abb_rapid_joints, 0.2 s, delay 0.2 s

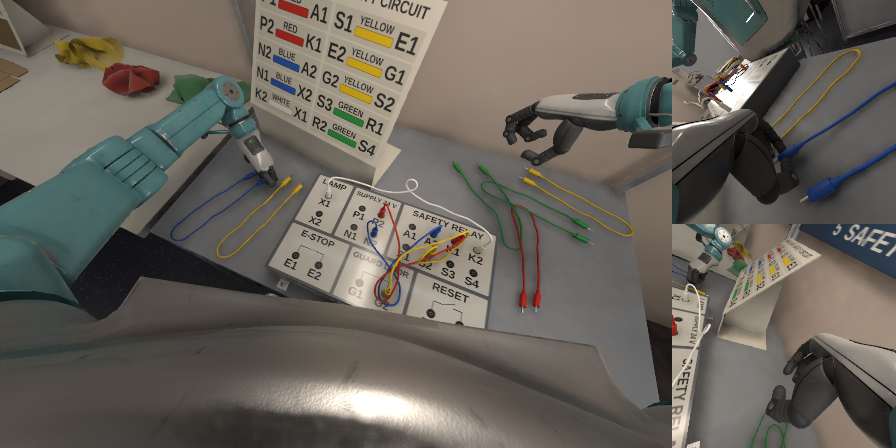R joints 45 61 -25 110 80 -73 1, 489 -290 1026, -2 13 -99, 84 55 5, 11, tips 18 29 107, 18 65 108, 6 43 74. L joints 62 30 -55 50 90 -100 -113, 487 262 829, -2 2 -100, 61 79 0, 1, tips 18 -34 105, 19 -57 107, 6 -43 72. Torso joints 319. Base. Camera 126 9 1353, 44 6 -90, 14 -99 0
T_ROB_R: MoveAbsJ [45.2,61.1,-24.9,109.7,80.2,-72.8,1.3], vmax, fine, tool0;
T_ROB_R: g_MoveTo 10.8;
T_ROB_R: Set_thumb [17.6,28.6,106.6];
T_ROB_R: Set_index [17.6,65.5,107.6];
T_ROB_R: Set_middle [6.3,43.4,74.1];
T_ROB_L: MoveAbsJ [61.8,29.8,-54.6,50.4,90.1,-99.6,-113.5], vmax, fine, tool0;
T_ROB_L: g_MoveTo 1.4;
T_ROB_L: Set_thumb [17.9,-34.0,105.4];
T_ROB_L: Set_index [18.9,-57.4,107.0];
T_ROB_L: Set_middle [6.1,-43.2,71.7];
Set_torso [318.9];
Set_base [0.0,0.0,0.0];

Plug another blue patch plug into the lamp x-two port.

T_ROB_R: MoveAbsJ [47.5,56.4,-28.2,117.2,72.8,-73.6,9.4], vmax, fine, tool0;
T_ROB_R: Set_thumb [17.6,28.5,106.6];
T_ROB_R: Set_index [17.6,65.3,108.3];
T_ROB_R: Set_middle [6.3,43.4,74.2];
T_ROB_L: MoveAbsJ [64.0,28.0,-54.0,51.2,91.1,-102.5,-95.1], vmax, fine, tool0;
T_ROB_L: g_MoveTo 0.0;
T_ROB_L: Set_thumb [17.9,-40.0,103.4];
T_ROB_L: Set_index [19.9,-51.4,105.0];
T_ROB_L: Set_middle [6.1,-43.4,67.1];
